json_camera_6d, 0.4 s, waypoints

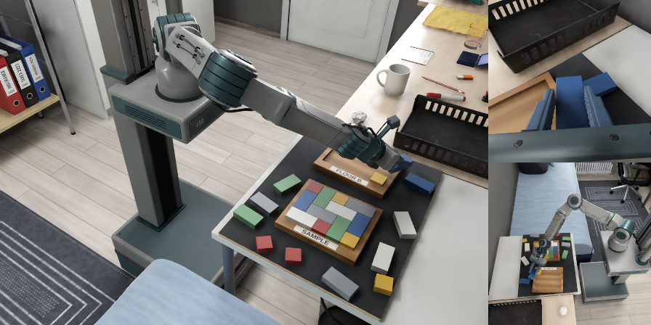R 424 -11 1127, 75 18 64, 43 60 -67, 36. Base. Camera 852, 0 -74 -67
{"arm": {"position": [0.424, -0.011, 1.127], "rotation": [0.505, -0.778, -0.373, 0.434, 0.602, -0.670], "gripper": 0.036}, "base": [0.000, 0.000, 0.000]}

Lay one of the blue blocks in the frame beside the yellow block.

{"arm": {"position": [0.416, -0.024, 1.150], "rotation": [0.406, -0.874, -0.266, 0.688, 0.484, -0.541], "gripper": 0.033}, "base": [0.000, 0.000, 0.000]}
